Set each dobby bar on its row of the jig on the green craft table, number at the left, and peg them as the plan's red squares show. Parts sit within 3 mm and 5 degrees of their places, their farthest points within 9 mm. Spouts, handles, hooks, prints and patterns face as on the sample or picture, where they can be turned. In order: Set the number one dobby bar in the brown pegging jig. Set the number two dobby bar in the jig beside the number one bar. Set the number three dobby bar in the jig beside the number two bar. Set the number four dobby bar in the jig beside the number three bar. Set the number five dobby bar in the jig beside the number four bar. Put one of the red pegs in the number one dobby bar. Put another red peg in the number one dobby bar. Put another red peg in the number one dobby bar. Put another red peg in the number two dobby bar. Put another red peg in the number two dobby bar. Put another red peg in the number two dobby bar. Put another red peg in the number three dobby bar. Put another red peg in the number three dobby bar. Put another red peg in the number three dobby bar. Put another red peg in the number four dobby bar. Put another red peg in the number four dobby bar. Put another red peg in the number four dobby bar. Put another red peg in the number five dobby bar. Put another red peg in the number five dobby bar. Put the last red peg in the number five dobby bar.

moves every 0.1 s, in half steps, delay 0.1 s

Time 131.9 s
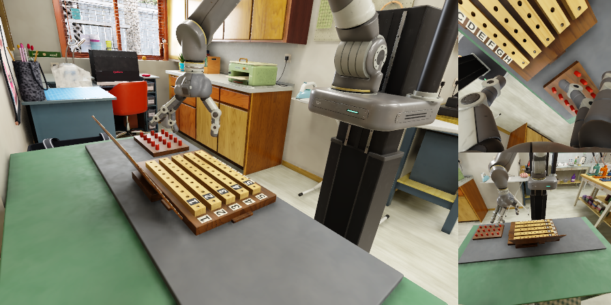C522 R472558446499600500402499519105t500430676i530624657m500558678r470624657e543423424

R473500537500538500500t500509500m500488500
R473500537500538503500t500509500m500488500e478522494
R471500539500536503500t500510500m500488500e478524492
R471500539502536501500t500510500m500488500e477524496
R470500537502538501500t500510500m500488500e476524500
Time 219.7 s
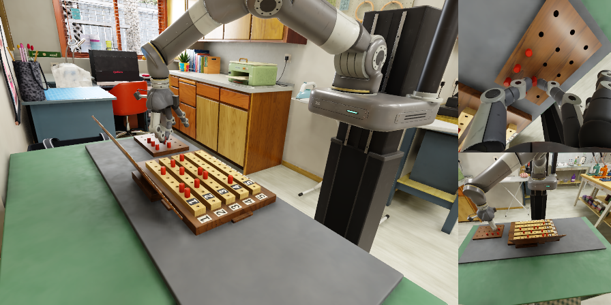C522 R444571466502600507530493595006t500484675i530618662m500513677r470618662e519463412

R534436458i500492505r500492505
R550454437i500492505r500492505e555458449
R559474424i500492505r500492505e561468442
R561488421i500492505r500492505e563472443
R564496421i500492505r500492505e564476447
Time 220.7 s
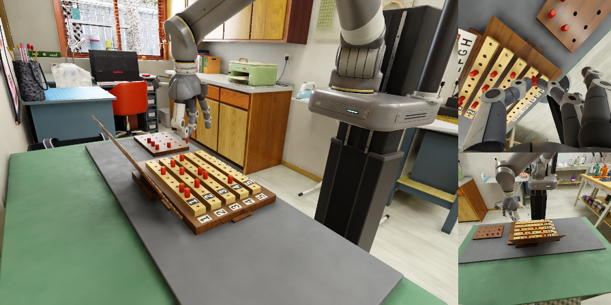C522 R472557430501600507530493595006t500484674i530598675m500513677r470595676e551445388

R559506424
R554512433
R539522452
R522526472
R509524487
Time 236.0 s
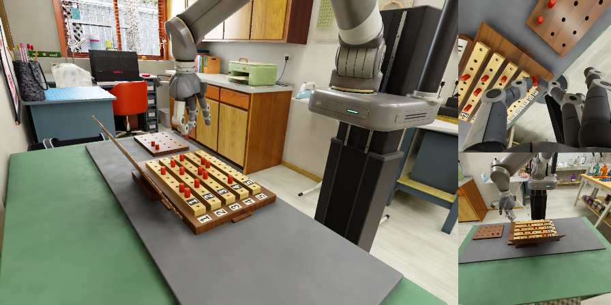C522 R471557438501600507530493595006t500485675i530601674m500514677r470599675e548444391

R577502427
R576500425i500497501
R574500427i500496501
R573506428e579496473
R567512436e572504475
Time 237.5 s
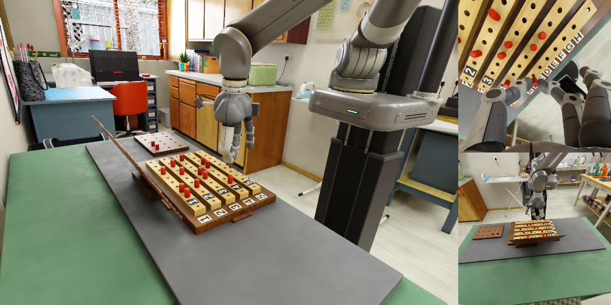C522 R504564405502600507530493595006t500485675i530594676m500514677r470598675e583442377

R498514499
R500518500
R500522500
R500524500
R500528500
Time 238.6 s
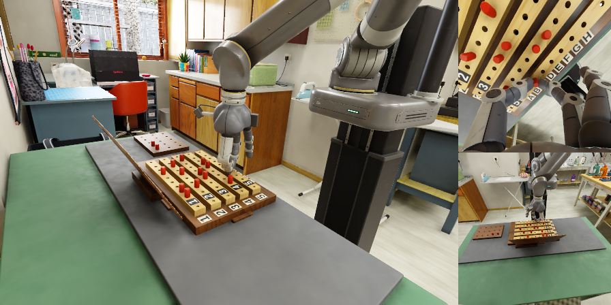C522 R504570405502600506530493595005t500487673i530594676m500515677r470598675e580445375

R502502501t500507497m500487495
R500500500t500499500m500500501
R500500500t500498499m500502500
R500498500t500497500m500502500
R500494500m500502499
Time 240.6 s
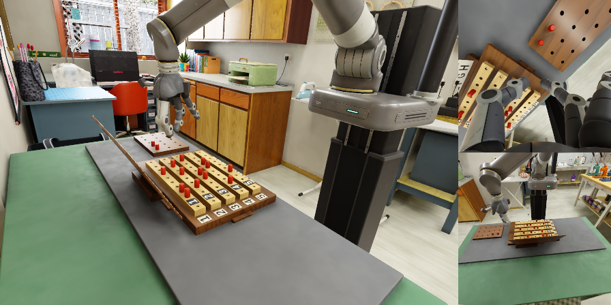C522 R455558444503600507530492595021t500477676i530625657m500521678r470621661e537450397

R417512565r500503497
R427534556
R443554544e449562540
R469558523r500503497
R490550505
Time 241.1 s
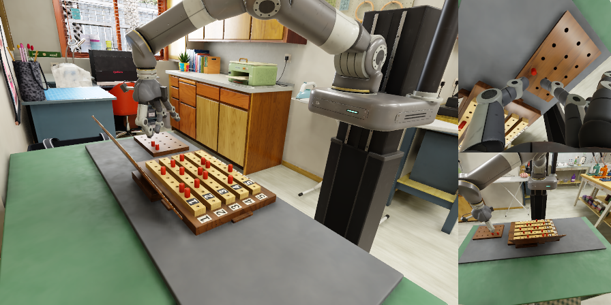C522 R435567459503600507530492595021t500477676i530625657m500521678r470619662e518464413

R500536497r500503497
R501524498r500503497
R500512500r500503497
hold
Rr500505496
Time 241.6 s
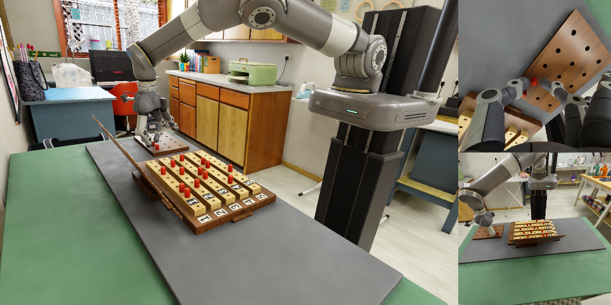C522 R435574459502600507530493595021t500477676i530625657m500521678r470616664e516469413

hold
Rt500504500m500496500r500509492
R503502500
Rt500504500m500495500
R500502500t500504500m500495500
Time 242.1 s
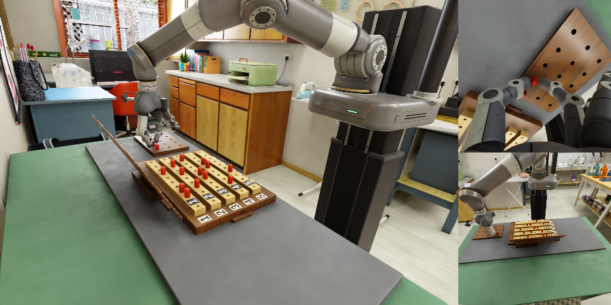C522 R435574459502600507530493595015t500480676i530625657m500518678r470621660e516469413

Rt500504500m500495500
Rt500504500m500495500
Rt500505498m500491496r500503497
Rt500516493i500496503m500474487r500499500
R500498500t500527486i500493506m500460475r500496503
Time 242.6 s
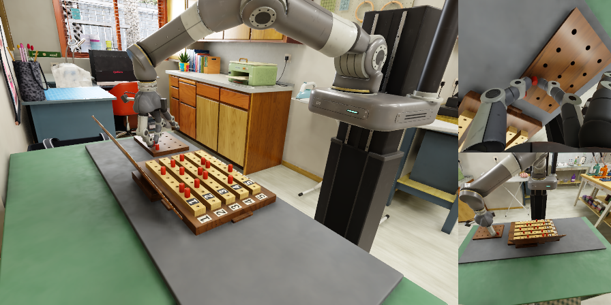C522 R435574459502600507530493595008t500483676i530624657m500514678r470621660e516469413

R500486500t500529484i500492506m500457472r500494505
R503470500t500529484i500492506m500457472r500495504
R511448494i500492506r500496503
R522430484t500528485i500492505r500496502
R546436469i500492505r500497502
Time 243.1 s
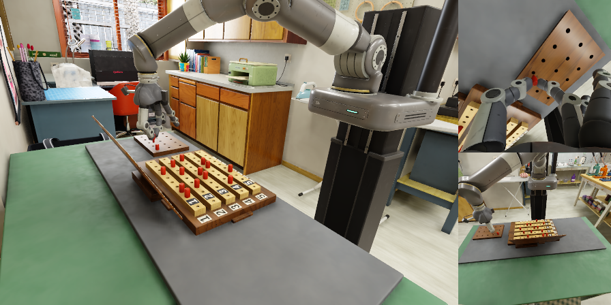C522 R437566458502600507530493595005t500485674i530613667m500513677r470611668e518465412

R571456455i500492505r500498501
R583476448i500492505r500495503
R588488444i500492505r500495503e570460441
R591496444e573466444
R591500444i500496502r500496502e573468452
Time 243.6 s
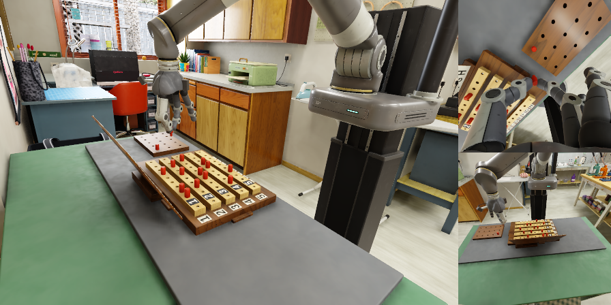C522 R457557446501600507530493595005t500485674i530600674m500513677r470605672e534450399

R588502444e575470457
R588502444e575474459
R586506447i500499500r500497501
R577512451
R556520466i500498500r500497501
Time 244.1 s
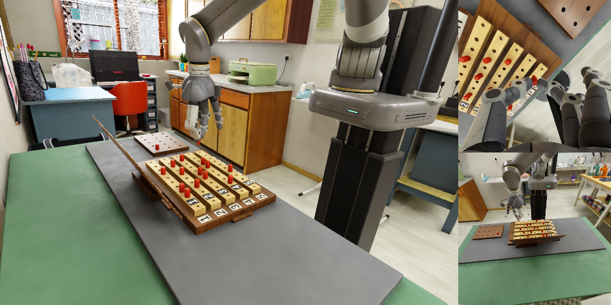C522 R482558430501600507530493595005t500485674i530597676m500513677r470600674e556441388

R534526479i500498501r500496502
R515526489
R505520497
hold
R500502500
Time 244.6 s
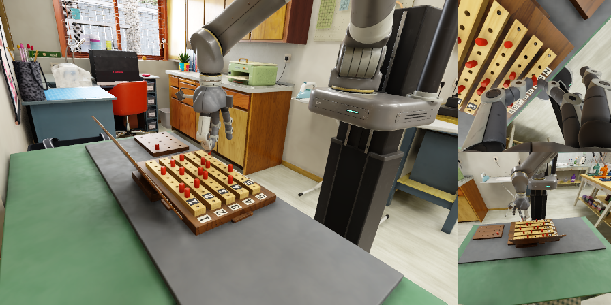C522 R488564426502600507530493595005t500485674i530595676m500513677r470595676e562442384

hold
hold
R501504498
R501508498
R503512500
R502516501
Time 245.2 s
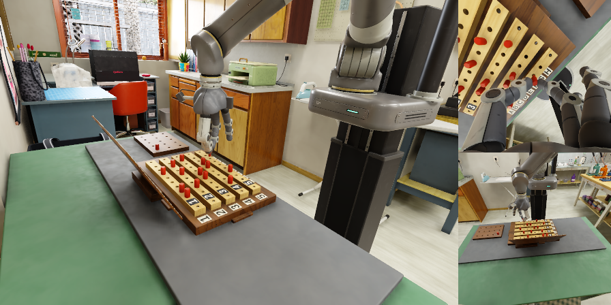C522 R488565426502600507530493595005t500485674i530595677m500513677r470595676e561443383

R500522500
R498524499
R498528499
R500530497
R501528498
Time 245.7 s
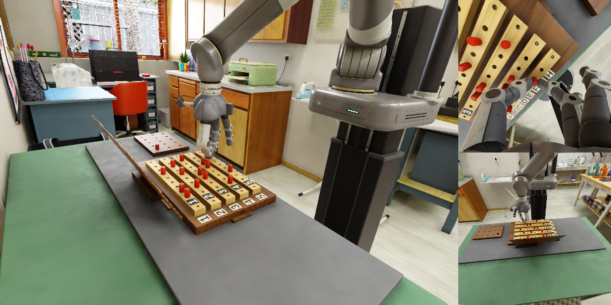C522 R488569426502600507530493595005t500485674i530595677m500514677r470595676e559445383

R500524500
hold
hold
R500512500t500514494m500475489
R500502500t500499500m500499500
R500500500t500498500m500501500
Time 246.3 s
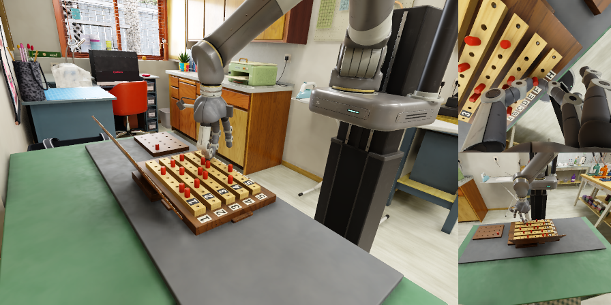C522 R489570426502600507530493595005t500486673i530595677m500514677r470595676e559446382

R498500499t500498500m500502500
R498498499t500497500m500502500
R500494500
R500484500
R497472503t500500499
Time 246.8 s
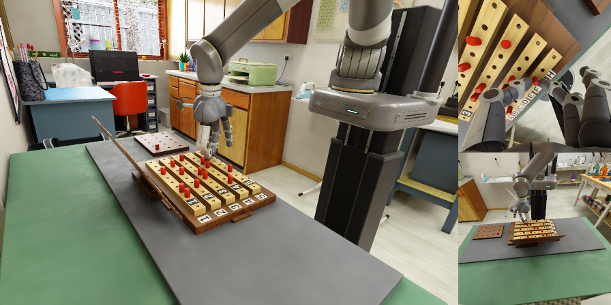C522 R488569426502600507530493595013t500482674i530595677m500518678r470595676e560445383

R482460511t500500499i500502499m500501500r500502499
R463454521t500498501i500516491m500502500r500515492
R439462534t500496502i500519489m500503500r500517491
R421478542t500495502i500519488r500516490
R414492547i500515489r500512491e426530531
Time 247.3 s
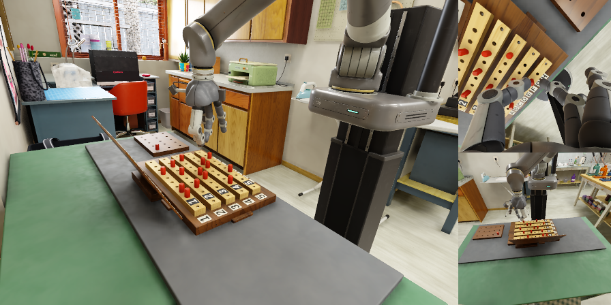C522 R481559430502600507530493595016t500480674i530607670m500520678r470607670e556442387

R413498548t500497501i500511491
R413498548i500508494r500508494
R413500548
R414510547r500507495
R418520545r500505496
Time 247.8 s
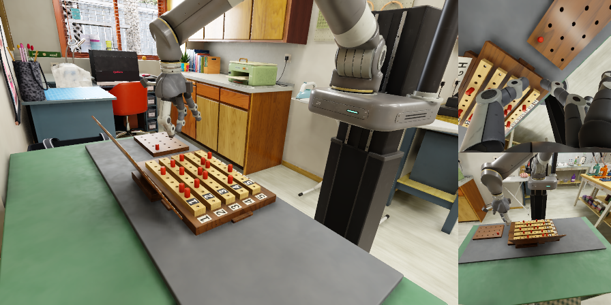C522 R456558443503600507530492595021t500477675i530625657m500521678r470617664e536451398

R434540536r500506495
R455556524i500500499
R478556510
R494544500i500502498
R503530500i500503497
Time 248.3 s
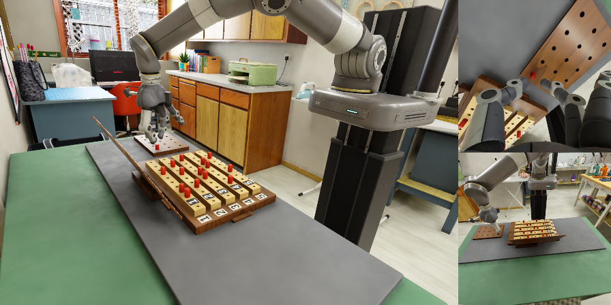C522 R441569452503600507530493595021t500477675i530621660m500521678r470624658e522463407

R503520500i500503497
R500510500i500505496
Ri500503497
hold
R501500498i500505496
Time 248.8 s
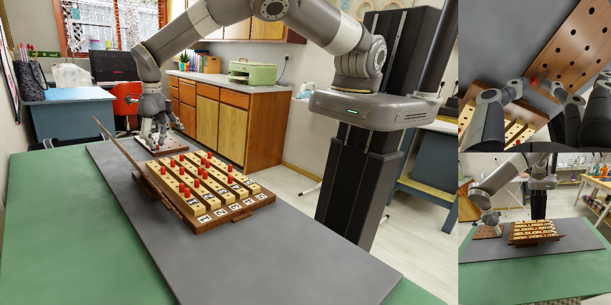C522 R441574452502600507530493595021t500477675i530621660m500521678r470624658e521466407

Ri500505496
hold
Rt500504500m500496500
R500502500
Rt500504500m500496500
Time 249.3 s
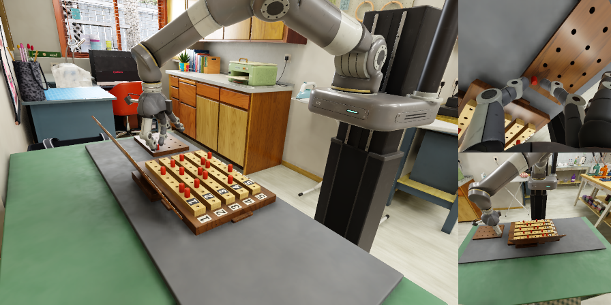C522 R441574452502600507530493595019t500478676i530625657m500520678r470624658e521466407

R498502499t500504500m500496500
Rt500504500m500496500
Rt500504500m500496500
R502500501t500504499i500499501m500493498r500501499
Rt500515493i500496504m500475488r500498502
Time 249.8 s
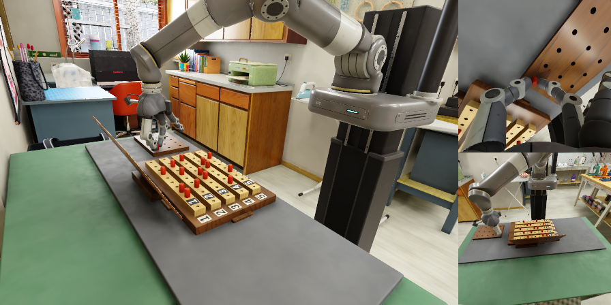C522 R441574451502600507530493595010t500482676i530625657m500516678r470624658e521466407

R500494500t500525486i500493506m500461476r500494505
R500482500t500529484i500491507m500457472r500491507e504496495
R504460498t500529485i500490507r500491507
R512438495i500494505m500457473r500494505
R533434484i500498502r500497502
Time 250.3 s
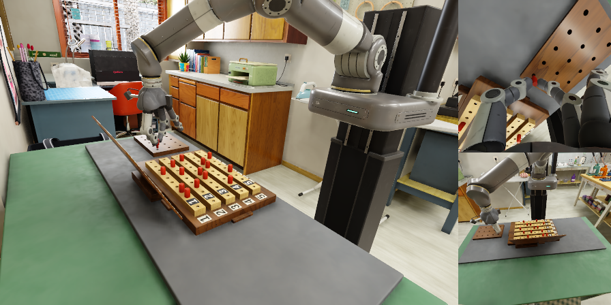C522 R442568451502600507530493595006t500485674i530609669m500514677r470610669e522464406

R561444473t500525487i500500499m500460476
R580462463t500528485i500499501m500457472r500498501
R589480458r500497502
R593494457r500496502
R593498457e572470457
